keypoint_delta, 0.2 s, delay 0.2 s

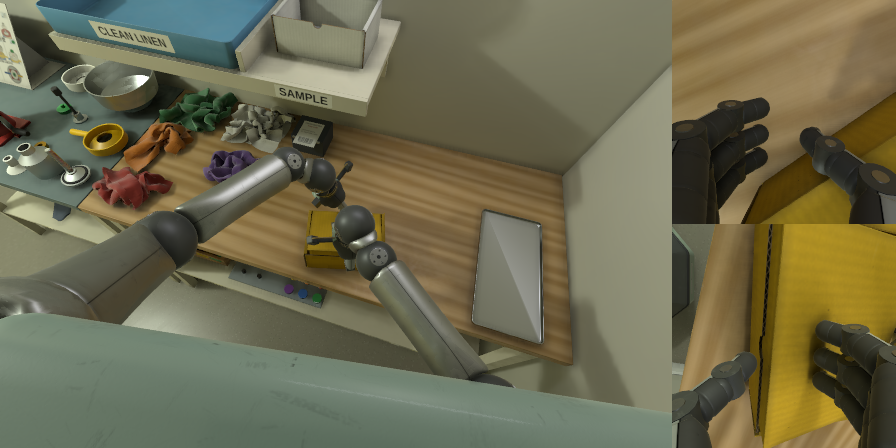R 27 727 361, -4 96 27, -13 -27 95, 45, tips 0 -31 145, 23 33 147, 0 31 147, -23 30 146. L -2 759 531, 16 93 34, 71 13 -69, 24, tips 0 22 145, 23 -20 146, 0 -20 147, -23 -20 147. Base. Head 8 59. Camera 838, 0 86 51, 100 0 0

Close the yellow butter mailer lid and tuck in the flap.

R498517491501501482526506494t500499500i500496500m500499500r500500500 L500500499504500497497499503t500501500i500500499m500500500r500500500 B500500500
